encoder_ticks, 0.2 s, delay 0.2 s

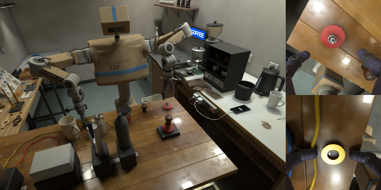R joints 109 52 -126 122 -67 -1 -27, 314 -341 1098, 0 0 -100, -100 -5 0, 49, tips 0 -33 130, 0 32 130. L joints 123 26 -120 107 -68 24 -64, 383 225 1217, 0 0 -100, 63 -78 0, 83, tips 0 50 146, 0 -50 147. Torso joints 725. Base. Camera 1227 -196 1829, -80 24 -55, 32 95 -5
3283,2635,618,3433,1290,2037,1746,49,0,-33,130,0,32,130,3448,2346,684,3264,1275,2320,1324,83,0,50,146,0,-50,147,725,0,0,2048

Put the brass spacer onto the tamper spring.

3276,2637,617,3431,1297,2027,1741,43,0,-29,131,0,27,131,3447,2344,683,3261,1275,2320,1322,84,0,51,146,0,-50,146,725,0,0,2048
